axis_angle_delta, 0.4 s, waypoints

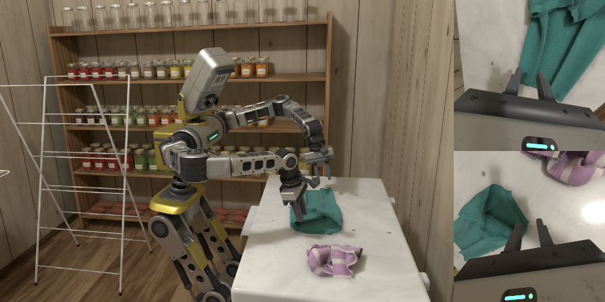R 515 -232 939, 22 17 -96, -12 -97 -20, 30. L 542 103 946, 22 1 -98, -95 -24 -21, 31. Base. Camera 724 -1401 1535, -35 89 -30, 93 36 -4

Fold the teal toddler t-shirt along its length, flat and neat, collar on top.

right position: 0.0 0.0 0.0; rotation: -0.54 0.49 0.68 0.1
left position: 0.5 -15.2 -3.8; rotation: -0.20 -0.15 0.97 26.5
base: 0.0 0.0 0.0
